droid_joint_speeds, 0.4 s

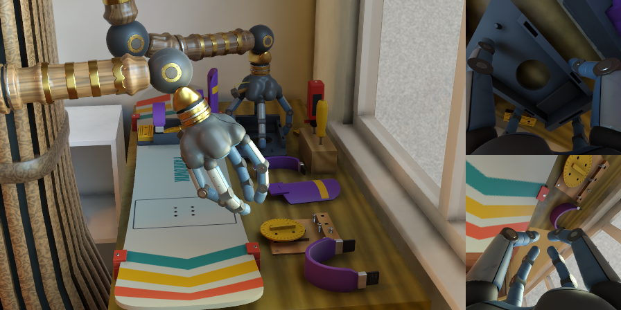R joints -15 -41 12 133 -2 -66 25, 375 -306 190, 47 -10 -88, 84 -26 48, 31, tips 0 -25 179, 25 0 179, 0 25 179, -25 0 179. L joints 14 2 14 88 0 -89 -31, 495 456 47, 0 0 -100, -100 6 0, 133, tips 0 77 179, 123 0 174, 0 -75 179, -119 0 176. Torso joints 576. Base. Camera 264 -1424 743, 7 92 -38, 100 -8 -1

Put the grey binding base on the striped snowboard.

[0.00, 0.00, 0.00, 0.00, 0.00, 0.00, 0.00, 0.84, 0.000, 0.000, 0.000, 0.000, 0.000, 0.000, 0.000, 0.000, 0.000, 0.000, 0.000, 0.000, 0.00, 0.01, 0.00, 0.08, 0.00, -0.08, 0.01, 0.40, 0.000, 0.000, 0.000, -0.009, 0.000, 0.003, 0.000, 0.000, 0.000, 0.008, 0.000, 0.003, 0.000, 0.000, 0.000, 0.000]
